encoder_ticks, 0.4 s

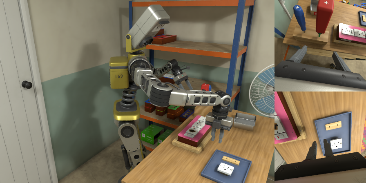R joints 83 83 -93 96 -92 81 -37, 388 -470 117, 0 -1 -100, 77 -64 1, 23. L joints 35 37 -43 134 -136 87 24, 397 71 163, 46 -42 -79, -68 -74 0, 86. Torso joints 476. Base. Camera -46 -1368 715, 6 93 -36, 100 -7 -1
2996,2991,993,3141,998,2966,1626,23,2448,2466,1560,3572,504,3035,2322,86,476,0,0,2048

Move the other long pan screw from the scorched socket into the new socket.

3042,2973,939,3345,973,2970,1849,23,2452,2467,1559,3573,506,3036,2324,86,474,0,0,2048
